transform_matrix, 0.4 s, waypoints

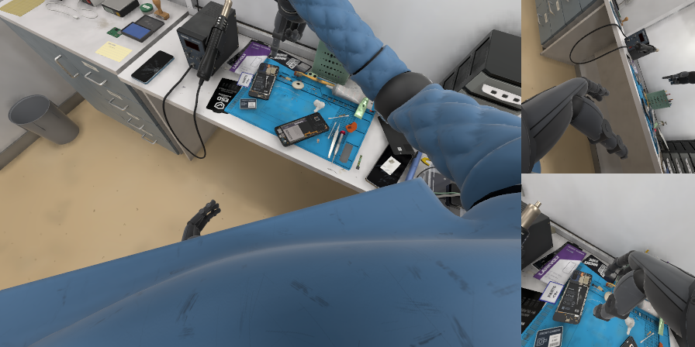R 661 -220 919, 6 19 -98, 71 -70 -9, 41, tips 17 7 124, 27 85 125, 6 44 75, -13 40 66. L 265 69 718, 24 -97 8, -91 -19 37, 96, tips 17 13 122, 29 -106 123, 6 -107 125, -18 -107 121. Head -15 66. Camera 124 -15 1309, 39 -11 -92, -26 -97 0
right matrix: 0.704 0.707 0.060 0.661 0.688 -0.701 0.189 -0.220 0.176 -0.092 -0.980 0.919; gripper: 0.041; thumb: 0.017 0.007 0.124; index: 0.027 0.085 0.125; middle: 0.006 0.044 0.075; ring: -0.013 0.040 0.066
left matrix: 0.346 -0.908 0.237 0.265 0.158 -0.192 -0.968 0.069 0.925 0.373 0.077 0.718; gripper: 0.096; thumb: 0.017 0.013 0.122; index: 0.029 -0.106 0.123; middle: 0.006 -0.107 0.125; ring: -0.018 -0.107 0.121
head: -0.262 1.154

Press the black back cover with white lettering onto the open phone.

right matrix: 0.705 0.706 0.060 0.661 0.687 -0.702 0.188 -0.220 0.175 -0.091 -0.980 0.881; thumb: 0.017 0.008 0.124; index: 0.027 0.086 0.125; ring: -0.013 0.040 0.067
left matrix: 0.347 -0.908 0.237 0.266 0.159 -0.192 -0.969 0.069 0.924 0.373 0.077 0.680
head: -0.264 1.153
